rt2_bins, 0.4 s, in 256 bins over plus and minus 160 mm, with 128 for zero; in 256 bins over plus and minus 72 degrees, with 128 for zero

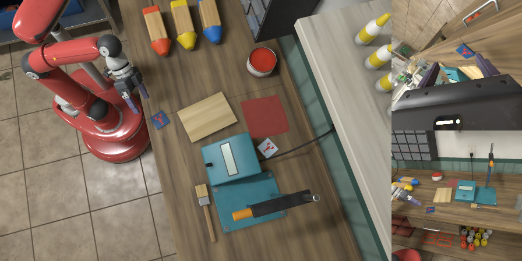R 362 76 949, 58 -35 -73, -21 80 -56, 86. Camera 704 -98 1866, -12 19 -97, 87 50 -1

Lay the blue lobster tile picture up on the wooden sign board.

0 154 129 121 166 137 86 56
